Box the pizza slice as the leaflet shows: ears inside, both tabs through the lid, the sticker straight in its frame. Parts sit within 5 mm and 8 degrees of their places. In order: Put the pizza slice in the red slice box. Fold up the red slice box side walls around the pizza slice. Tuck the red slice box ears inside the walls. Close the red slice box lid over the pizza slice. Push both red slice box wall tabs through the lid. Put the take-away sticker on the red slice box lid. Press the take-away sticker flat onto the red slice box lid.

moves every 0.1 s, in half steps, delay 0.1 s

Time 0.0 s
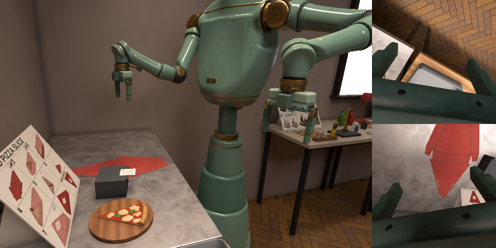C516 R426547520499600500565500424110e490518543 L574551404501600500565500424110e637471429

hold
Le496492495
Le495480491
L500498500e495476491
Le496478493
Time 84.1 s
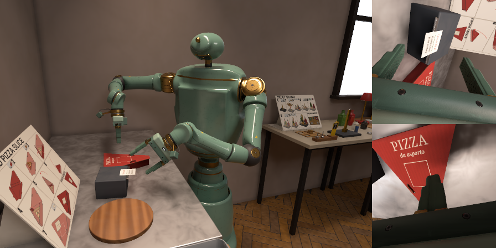C516 R421601511508596475468526591000e401537594 L458600453420558484444418489090e570592468

R500500500 L501498502500500500460
L501498502500500500460
L500500500500500500467
L500500500
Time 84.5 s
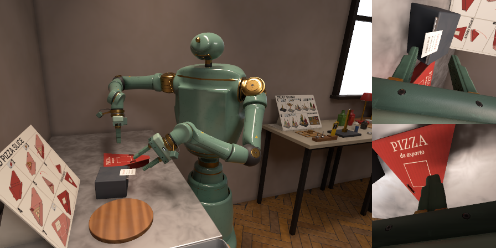C516 R421601511508596475468526591000e401537594 L458600453420558485443418489038e570592468

hold
hold
L496508501
L489522502
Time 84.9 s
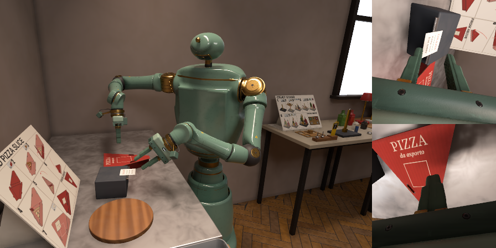C516 R421601511508596475468526591000e401537594 L457601453420558485444418489036e569592468

L482530500
L475528495
L478518495
L483508499
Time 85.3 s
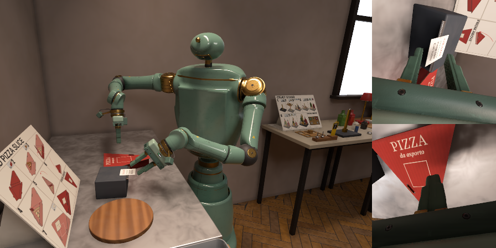C516 R421601511508597475468526591000e401537594 L452607452420558485443418489036e566593469

L492502499
hold
hold
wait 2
L500500500500500500464
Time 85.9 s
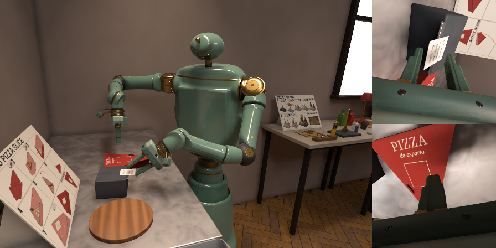C516 R421601511508596475468526591000e401537594 L451607452420558485443418489036e565592470

hold
hold
hold
hold
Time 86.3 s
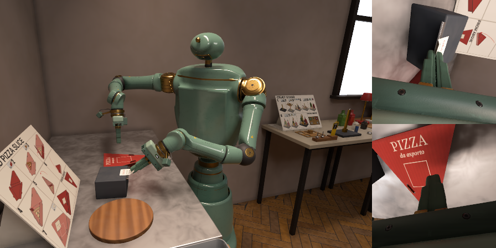C516 R421601511508596475468526591000e401537594 L451607452420558485443418489000e565592470

hold
R500500500 L498488501
R500502500 L496476501
R500504497 L493462501
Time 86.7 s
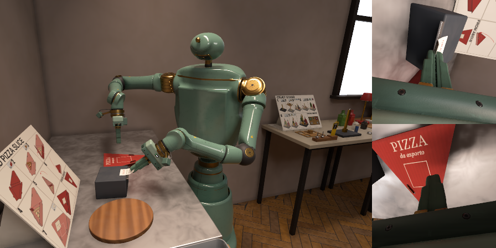C516 R421601511508596475468526591000e401537594 L451605452420558485443418489000e564592469

R500504497 L490456506
R500504497 L482458531500498500500
R502504496 L474464559500496500500
R500504497 L468474583500492500500e449516549
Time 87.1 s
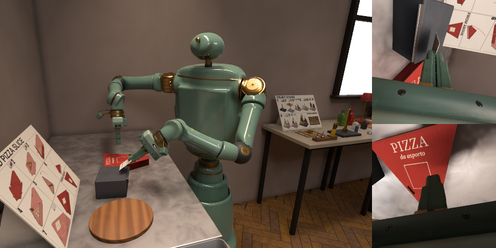C516 R421602510508597475468526591000e401537593 L447596459420558484444418488000e558590470

R500506497 L464484594500490500500e447520564
R500506497 L463506595500492500500e452520567
R500504497 L464528594500492500500
R500504497 L467538594500490500500
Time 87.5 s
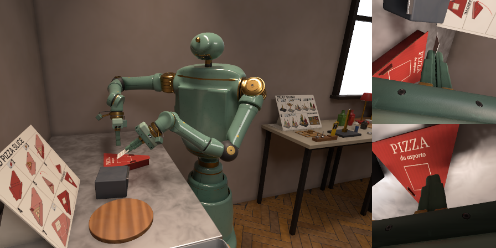C516 R421604509508597475468526591000e400538592 L438597480421558478445418484000e547595485

R500504497 L470540594498492501500
R500502497 L475536585498494501500e477506554
R500502497 L481528567500494500500e478496527
L490516538e485494507
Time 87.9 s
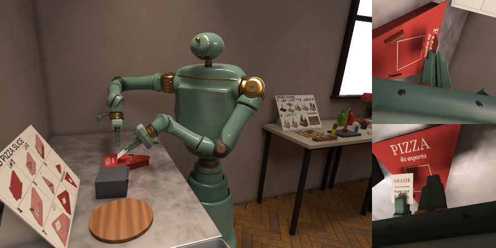C516 R420605508508597475468526591000e400538591 L433605498422557473446418481000e542596496

L498506513e494498500
hold
hold
R508502485e497498479 L502502499
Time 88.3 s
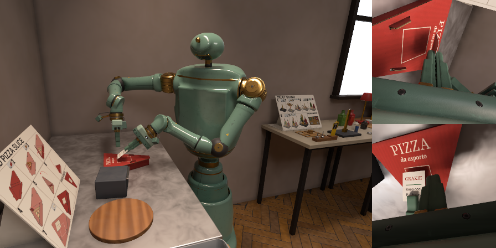C516 R420605508508597475468526591000e400538591 L432606499423557473446418481000e541596496

R515506471e496500461 L502508499
R519510460 L502512499
R519512457 L501512502
R519512460500500500500 L500512503500498500500
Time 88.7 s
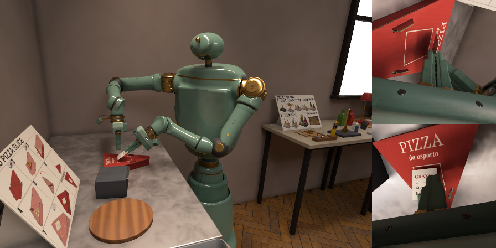C516 R424607500508597475468526591000e399539582 L432608499422557473446418481000e542596496

R514512467 L501512502
R510518478500500500500 L505514503
R507524486 L510518505
R505526493 L508518503
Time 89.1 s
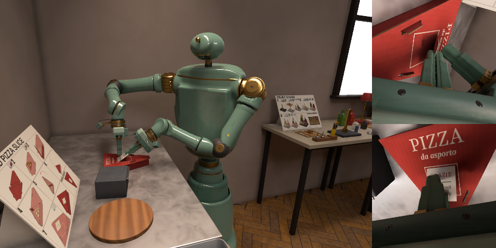C516 R426611494508597476468526591000e400542575 L433612500423557473446418481000e543597497

R502522499 L506514500
R500516500
R500512500 L501500502
R501510502
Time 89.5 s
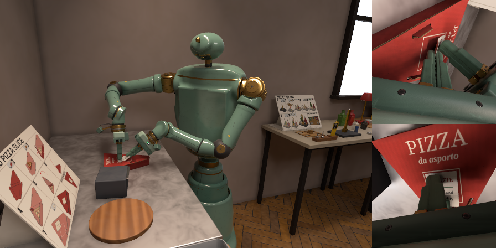C516 R426615494508597476468526591000e400544574 L434614500423557473446418481000e544598496

R501508502
R501508502
hold
hold
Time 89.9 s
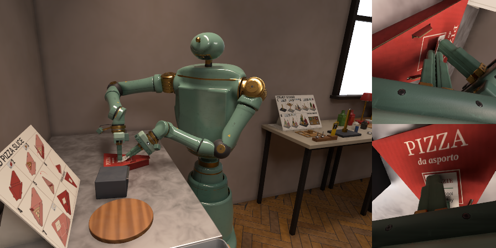C516 R426616494508597475468526591000e400544574 L434614500423557472446418481000e544598497

L501498502500502500514
L504496502500502500507
L510496505
L514496504
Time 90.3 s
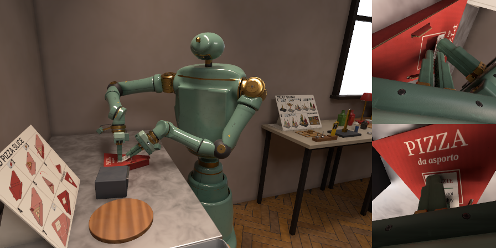C516 R427616494508597475468526591000e400544574 L435613501422557473446418481004e545598496

L520496504
R498506501 L525494502
R500496503 L530486492
R505486503 L533476480
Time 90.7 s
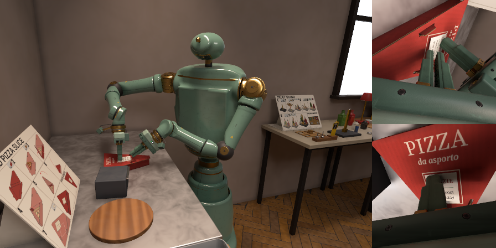C516 R427615494508597476468526591000e400544574 L440611500422557473446418481004e550600496

R519482507 L533470474
R533486511 L529468472
R536498511 L517480483
R533510511
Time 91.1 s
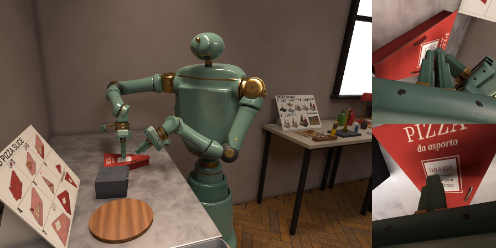C516 R432613496508597475468526591000e400544574 L446606495422557473446418481004e554601493

R519512507 L500500500
R505510503
R501508502
R500506500
